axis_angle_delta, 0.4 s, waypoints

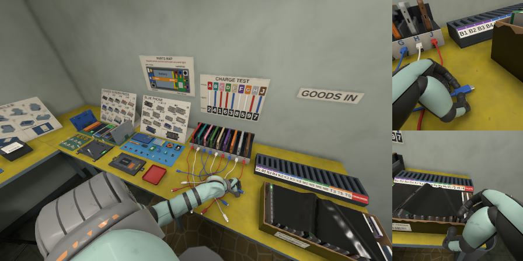R 381 -286 1014, 2 57 -82, 100 -3 0, 14, tips 14 21 91, 14 58 92, 6 37 62. L 467 146 798, 20 -54 -82, -94 -35 0, 2, tips 15 -28 90, 15 -49 91, 5 -36 61. Base. Head 43 35. Camera 84 59 1462, 56 56 -61, 69 -73 -4

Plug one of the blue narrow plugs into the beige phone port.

right position: 0.0 0.0 0.0; thumb: 0.0 0.0 0.0; index: 0.0 0.1 0.0; middle: 0.0 0.0 0.0
left position: -0.1 0.1 0.7; rotation: -0.02 0.97 0.22 0.1; gripper: 0.0; thumb: 0.2 -1.8 -1.0; index: 0.4 1.7 -1.1; middle: 0.0 0.0 -0.4
base: 0.0 0.0 0.0
